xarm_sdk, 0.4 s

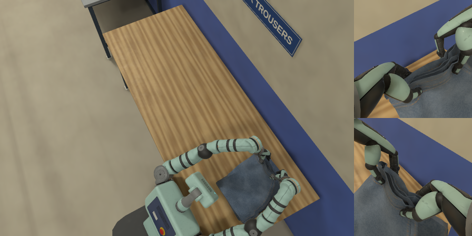R 702 -116 241, -28 30 -91, 94 29 -20, 8, tips 18 21 106, 17 42 106, 4 41 106. L 700 -25 240, -19 -36 -91, -98 3 20, 14, tips 15 -31 103, 18 -68 108, 8 -47 109. Base. Camera 94 -206 1710, 19 40 -90, 88 -48 -3
right.set_servo_cartesian([702.5, -115.6, 240.9, -167.8, -21.4, 102.5])
right.set_gripper_position(81)
right.move_thumb(17.5, 21.3, 105.7)
right.move_index(17.4, 42.3, 105.5)
right.move_middle(4.0, 40.8, 105.7)
left.set_servo_cartesian([700.1, -24.9, 239.7, 167.9, -21.3, -87.5])
left.set_gripper_position(143)
left.move_thumb(15.4, -31.3, 102.9)
left.move_index(18.3, -67.8, 108.2)
left.move_middle(8.0, -47.0, 108.5)
base.move(0.0, 0.0, 0.0)

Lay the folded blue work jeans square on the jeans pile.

right.set_servo_cartesian([729.7, -116.3, 205.3, -169.4, -21.6, 103.1])
right.set_gripper_position(4)
right.move_thumb(15.7, 52.5, 94.2)
right.move_index(15.7, 23.0, 95.8)
right.move_middle(4.0, 32.0, 101.0)
left.set_servo_cartesian([727.8, -24.3, 203.7, 169.6, -21.4, -87.7])
left.set_gripper_position(0)
left.move_thumb(15.6, -49.6, 94.6)
left.move_index(17.5, -67.5, 108.2)
left.move_middle(3.8, -31.1, 100.2)
